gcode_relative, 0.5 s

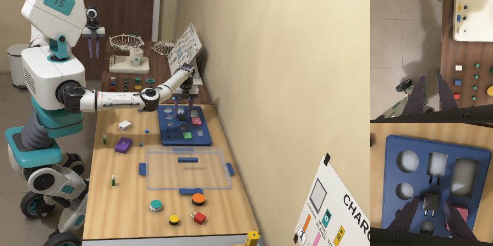R 614 -244 52, 0 0 -100, 89 -45 0, 60. L 400 400 162, 1 0 -100, 95 -31 0, 26. Base. Camera -403 -1572 1091, 52 66 -55, 82 -56 10

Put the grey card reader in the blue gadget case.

T1 G91 G1 X-47.8 Y75.0 Z14.5 A4.0 B-1.4 C4.9 S60.3
